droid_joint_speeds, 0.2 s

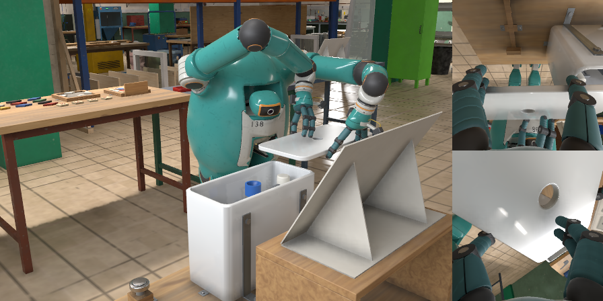R joints 125 24 -93 115 -82 88 -50, 327 4 362, 30 -33 -90, 89 -24 39, 93, tips 0 -57 145, 12 53 147, -12 52 147. L joints 94 31 -69 63 -73 102 -31, 481 53 339, -37 -7 -93, 11 -99 3, 126, tips 0 75 146, 12 -74 147, -12 -74 146. Torso joints 480. Base. Camera 1470 -1027 774, -81 52 -29, 54 84 -2

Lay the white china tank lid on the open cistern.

[0.01, -0.02, 0.00, -0.01, 0.01, 0.01, 0.01, 0.38, 0.000, 0.000, 0.000, 0.000, 0.000, 0.000, 0.000, 0.000, 0.000, -0.01, 0.03, 0.01, 0.04, 0.00, -0.01, 0.01, 0.00, 0.000, 0.000, 0.000, 0.000, 0.000, 0.000, 0.000, 0.000, 0.000, 0.000, 0.014, -0.077, -0.01]
